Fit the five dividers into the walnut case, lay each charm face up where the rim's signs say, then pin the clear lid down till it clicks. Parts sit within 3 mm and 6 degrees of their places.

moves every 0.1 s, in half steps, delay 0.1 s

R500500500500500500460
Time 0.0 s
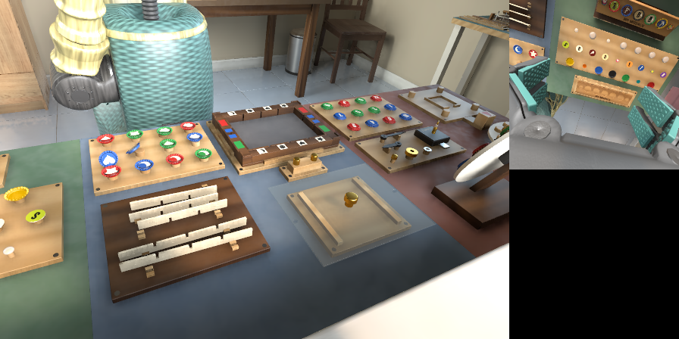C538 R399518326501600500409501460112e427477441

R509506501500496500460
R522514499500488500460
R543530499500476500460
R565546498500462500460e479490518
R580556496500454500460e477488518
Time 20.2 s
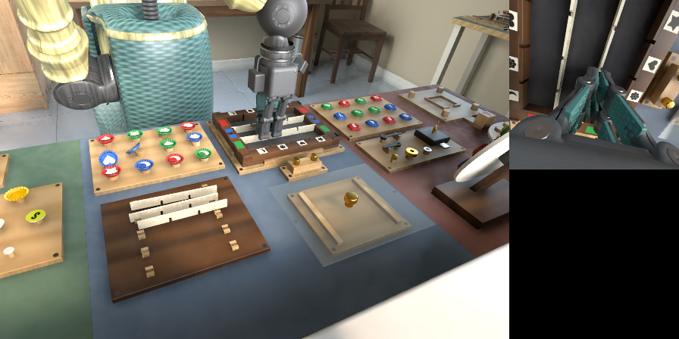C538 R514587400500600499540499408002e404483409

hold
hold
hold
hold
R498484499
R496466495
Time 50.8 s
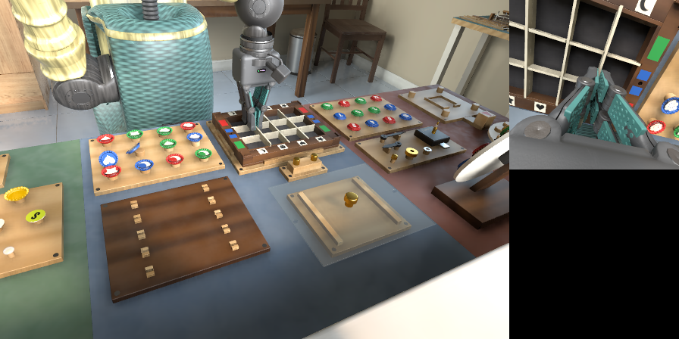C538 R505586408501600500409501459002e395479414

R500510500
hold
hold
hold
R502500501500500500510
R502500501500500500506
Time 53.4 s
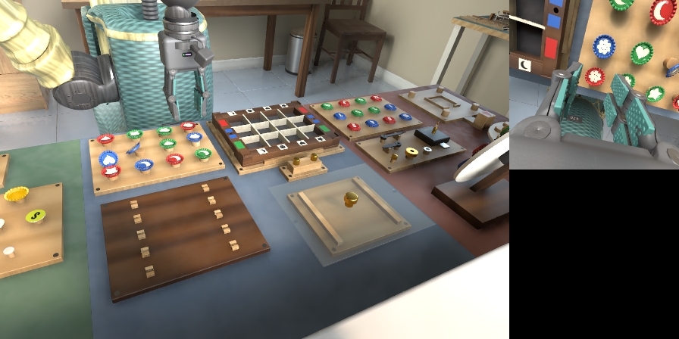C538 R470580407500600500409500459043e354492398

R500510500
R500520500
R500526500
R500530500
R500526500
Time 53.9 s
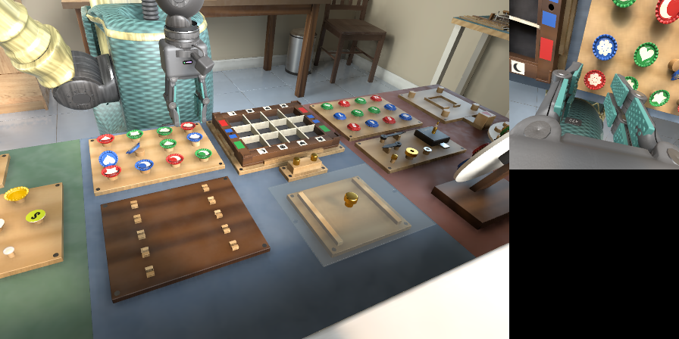C538 R470585407500600500409500459043e356492397

R500518500
R500508500
hold
R500500500
R500500500500500500483
hold
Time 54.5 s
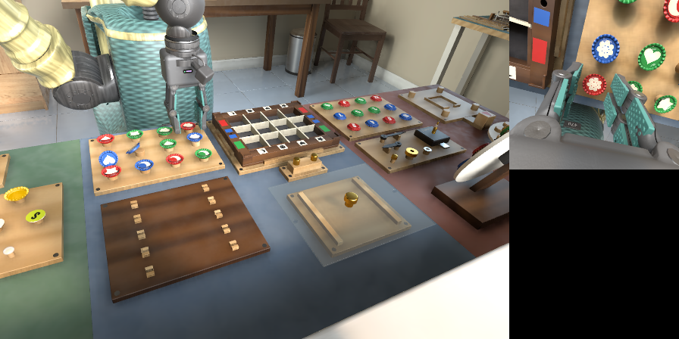C538 R470588407500600500409500459043e357492397

hold
hold
hold
R500500500500500500494
hold
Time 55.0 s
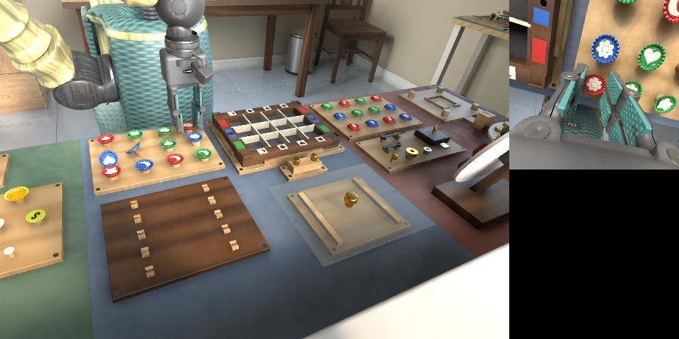C538 R470588407500600500409500459030e357492397

hold
R503484502e497500501
R510468504e500498504
R531460507e521490508
R554466512e549482509
R582480521e581478506
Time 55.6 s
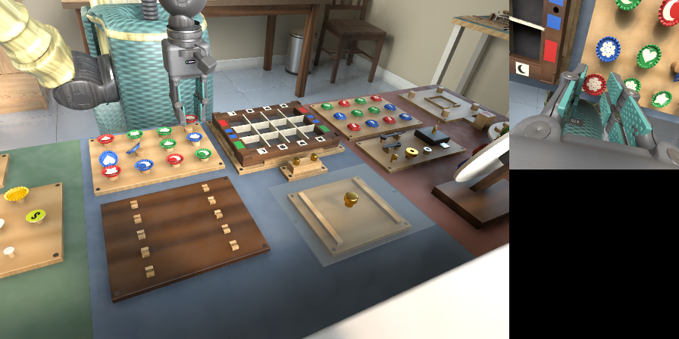C538 R474581408500600500409500459030e361490398

R597494526e603478506
R606500527e612484506
R606500527e608490509
R589508523e592496508
R569518518e572500505
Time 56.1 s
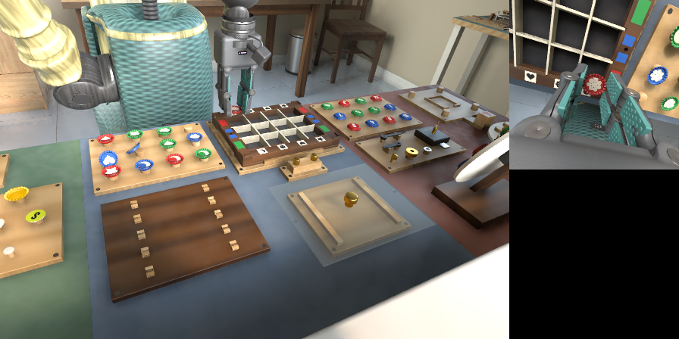C538 R500580414499600500409499459030e389486400

R539524510e545502500
R515526502e521504497
R502516501e505502496
R500504500e501502498
hold
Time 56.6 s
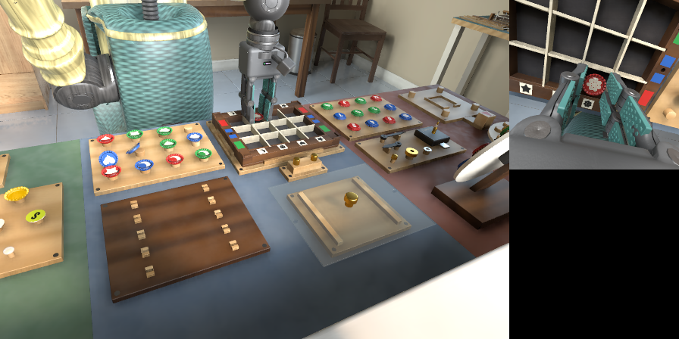C538 R508585416500600500409500459030e396487400

hold
R500500500500500500528
hold
hold
hold
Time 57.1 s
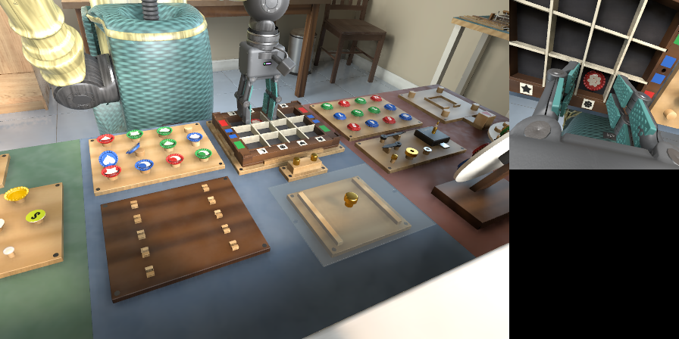C538 R508585416500600500409500459058e396487400

hold
hold
R498486499
R493476496
R476474485
R458482473500500500485e450504490
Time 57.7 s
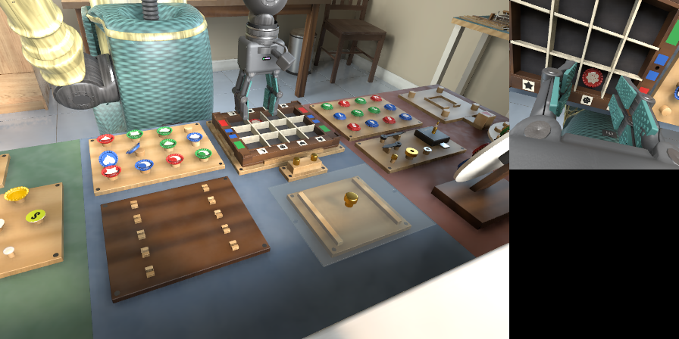C538 R506581415500600500409500459058e392486401

R439492462e432510481
R425498453e418514479
R419500449e413516481
R419500449e412520482
R425500453e420520488
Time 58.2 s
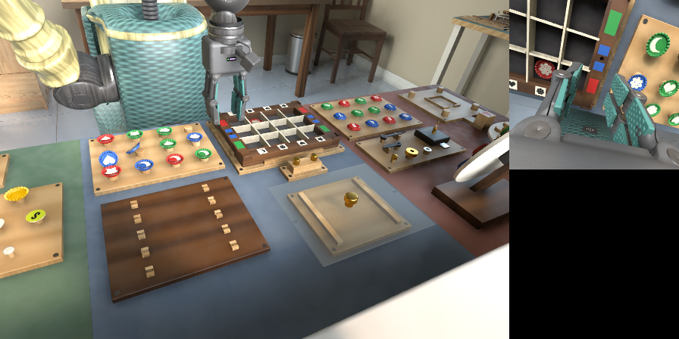C538 R486580402501600501409501459043e370491395

R437500461e432518492
R456498472e453512496
R472500485e473508497
R488500493
hold
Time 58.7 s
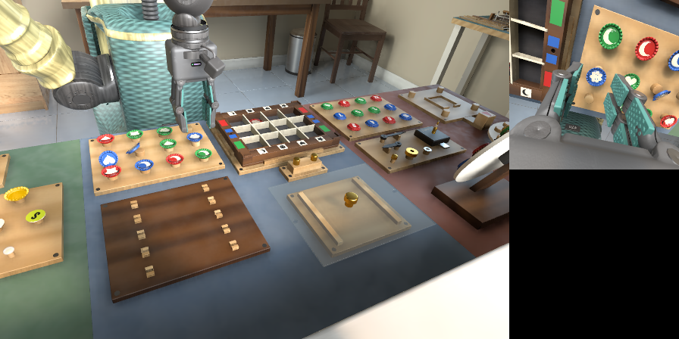C538 R475580396500600501409500459043e359494394

hold
hold
hold
R500508500
R500518500
R500528500
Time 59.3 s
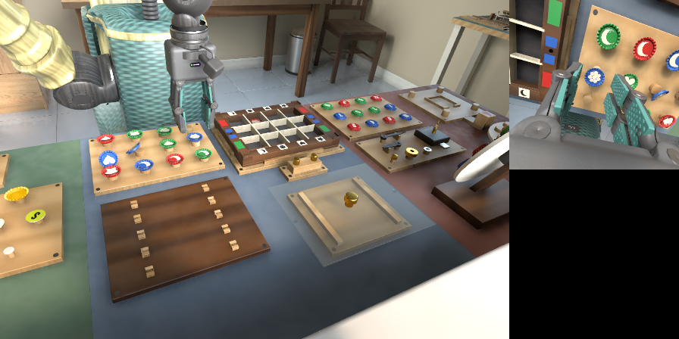C538 R475581396500600500409500459043e359494394

R500530500
R499526502
R499518502
R500508500e501504494
Re500504496
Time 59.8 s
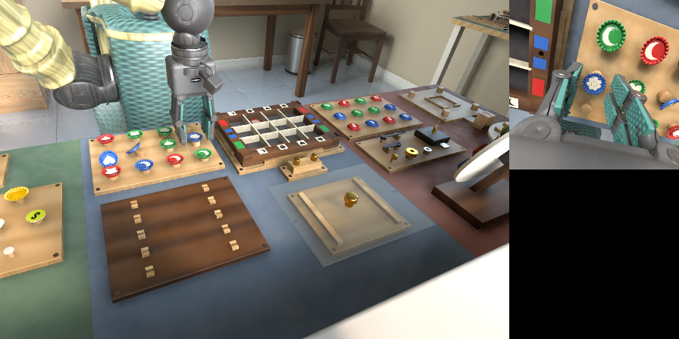C538 R475588396500600500409500459043e361495392

hold
R502498501498500499483
hold
R499500502
hold
